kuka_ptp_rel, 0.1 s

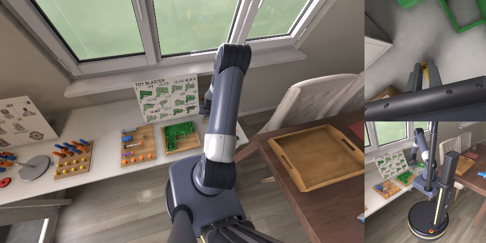R joints 20 56 95 0 29 0, 460 -144 762, 1 -1 -100, -33 -94 0, 14. Torso joints 507. Base. Head -13 58. Camera 9 137 1519, 52 -12 -85, -23 -97 0

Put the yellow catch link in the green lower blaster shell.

PTP_REL {A1 0.00, A2 -2.55, A3 0.44, A4 0.06, A5 2.09, A6 -2.81}
GRIP(7.6)
